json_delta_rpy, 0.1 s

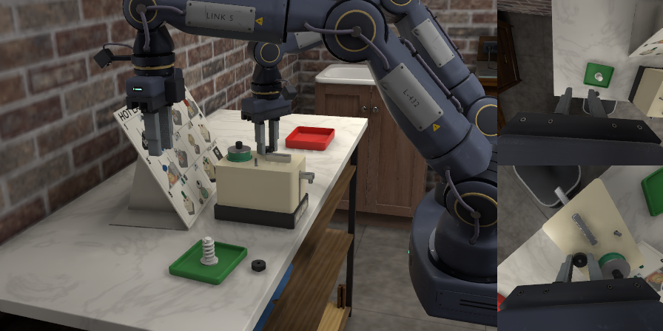R 515 -45 152, 0 0 -100, 53 85 0, 26. L 577 335 272, 0 0 -100, 0 -100 0, 30. Base. Camera 132 1123 555, 32 -88 -34, -94 -34 -3

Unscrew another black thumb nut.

{"right": {"rotation": {"roll": 0.0, "pitch": 0.1, "yaw": 11.9}, "grip": 0.18}}
